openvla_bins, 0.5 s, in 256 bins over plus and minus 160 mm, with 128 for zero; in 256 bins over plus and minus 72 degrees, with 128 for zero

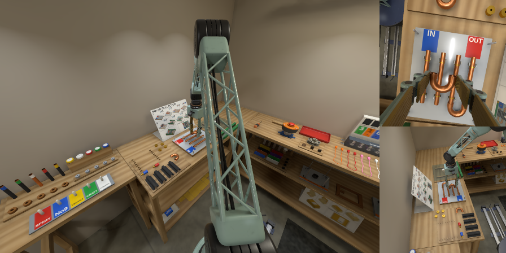R 44 53 1122, -1 86 52, -70 -38 61, 68. Base. Camera 759, 0 -85 -53

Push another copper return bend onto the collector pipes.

205 108 170 128 128 128 85 128 128 128
